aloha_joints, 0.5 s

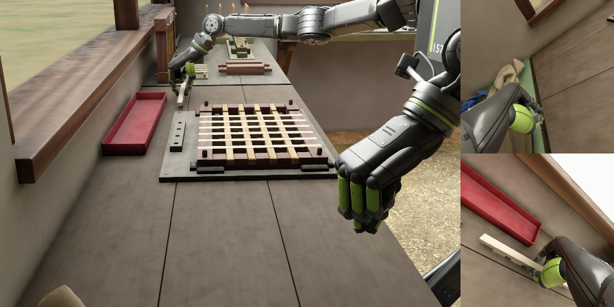R joints 56 60 -39 41 73 -54 -16, 549 -648 12, 0 -1 -100, 97 -24 0, 1, tips 15 35 123, 16 60 125, 6 43 71, -10 40 63, -21 39 56. L joints 98 84 -102 121 64 -58 45, 444 356 85, -1 -1 -100, -100 -1 1, 0, tips 14 -38 123, 19 -49 125, 6 -44 68, -10 -41 60, -21 -40 55. Torso joints 373. Base. Camera 706 836 378, -19 -91 -36, -98 20 -1
[1.716, 1.460, -1.786, 2.105, 1.118, -1.012, 0.793, 0.00, 0.014, -0.038, 0.123, 0.019, -0.049, 0.125, 0.006, -0.044, 0.068, -0.010, -0.041, 0.060, -0.021, -0.040, 0.055, 0.972, 1.043, -0.676, 0.709, 1.274, -0.945, -0.284, 0.01, 0.015, 0.035, 0.123, 0.016, 0.060, 0.125, 0.006, 0.043, 0.071, -0.010, 0.040, 0.063, -0.021, 0.039, 0.056, 0.373, 0.000, 0.000, 0.000]

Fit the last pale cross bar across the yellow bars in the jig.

[1.718, 1.461, -1.785, 2.106, 1.120, -1.013, 0.792, 0.00, 0.015, -0.041, 0.122, 0.019, -0.051, 0.125, 0.006, -0.044, 0.068, -0.010, -0.041, 0.060, -0.021, -0.040, 0.055, 1.044, 1.138, -0.725, 0.860, 1.320, -1.054, -0.248, 0.00, 0.016, 0.045, 0.121, 0.018, 0.050, 0.122, 0.006, 0.044, 0.066, -0.009, 0.041, 0.057, -0.021, 0.040, 0.052, 0.372, 0.000, 0.000, 0.000]
